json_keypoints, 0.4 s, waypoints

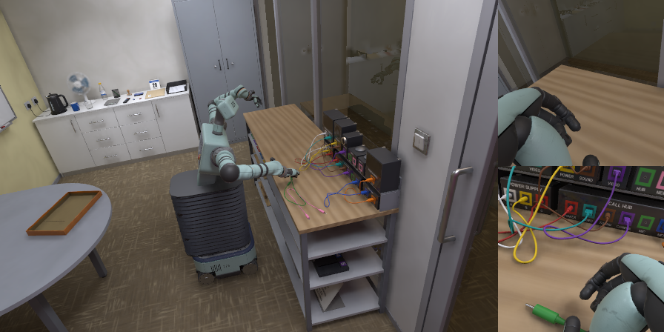R 486 -299 37, 10 57 -81, 99 -17 0, 13, tips 14 22 90, 14 57 92, 5 37 62. L 473 400 243, 46 -25 -85, -48 -88 0, 19, tips 14 -17 90, 14 -61 92, 5 -36 62. Base. Camera 115 -1803 1013, 8 87 -49, 98 -16 -13
{"right": {"points": [474.0, -368.1, 134.8, 469.6, -296.5, 37.2, 501.9, -302.1, 37.2], "thumb": [14.1, 21.8, 90.5], "index": [14.2, 57.5, 91.7], "middle": [5.5, 36.8, 62.1]}, "left": {"points": [418.1, 429.6, 345.2, 463.6, 382.5, 242.8, 482.1, 416.6, 242.6], "thumb": [13.6, -17.4, 90.1], "index": [13.7, -61.0, 91.6], "middle": [4.9, -36.5, 62.3]}, "base": [0.0, 0.0, 0.000]}

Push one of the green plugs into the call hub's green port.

{"right": {"points": [481.8, -336.6, 100.3, 478.0, -264.9, 2.7, 510.4, -271.0, 2.5], "thumb": [14.1, 21.9, 90.5], "index": [14.2, 57.4, 91.8], "middle": [5.5, 36.7, 61.4]}, "left": {"points": [418.6, 429.6, 345.1, 464.0, 382.7, 242.6, 482.4, 416.7, 242.5], "thumb": [13.6, -17.5, 90.1], "index": [13.6, -61.7, 91.6], "middle": [4.9, -36.4, 62.2]}, "base": [-0.1, 0.0, -0.001]}
